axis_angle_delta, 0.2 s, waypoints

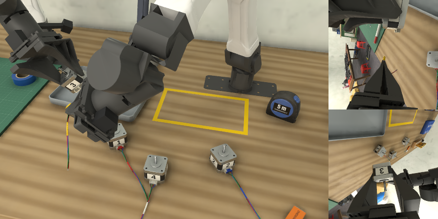R 310 -62 141, 31 66 -69, -25 75 61, 42. L 403 -21 137, 16 -80 -58, -22 54 -81, 1. Camera 797 250 509, -75 -17 -64, -22 97 0

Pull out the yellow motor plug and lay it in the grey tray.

right position: -2.6 -0.1 -0.5; rotation: -0.11 0.90 0.42 6.2; gripper: 3.2
left position: 3.2 1.4 0.5; rotation: 0.17 -0.68 0.71 7.1; gripper: 0.0
